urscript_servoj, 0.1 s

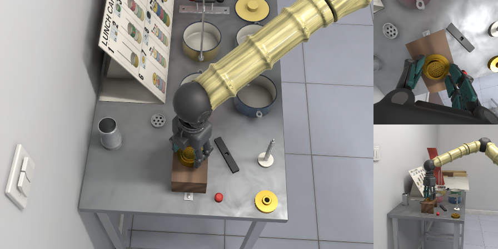R joints 138 41 38 103 -58 -69 -18, 739 -282 104, 1 0 -100, -84 54 0, 58. Torso joints 478. Base. Camera 700 206 1157, 5 -47 -88, -99 -12 1
servoj([2.4032, 0.7208, 0.6592, 1.7923, -1.0205, -1.2067, -0.3086])
rq_move(122)
set_torso([0.478])
set_base([0.000, 0.000, 0.0000])

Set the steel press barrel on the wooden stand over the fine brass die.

set_base([0.000, 0.000, -0.0002])
